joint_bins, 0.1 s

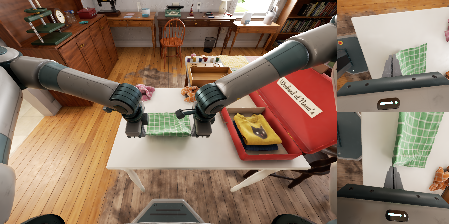R joints 110 28 -121 137 -104 66 19, 447 -120 87, 18 0 -98, 98 0 18, 1. L joints 96 33 -104 137 76 -82 16, 445 117 87, 17 -1 -99, 99 0 17, 2. Torso joints 643. Base. Head 0 48. Camera 134 0 586, 67 0 -75, 0 -100 0

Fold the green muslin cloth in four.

130 129 129 123 138 127 118 0 129 129 130 123 135 130 121 4 128 128 128 128 128 128
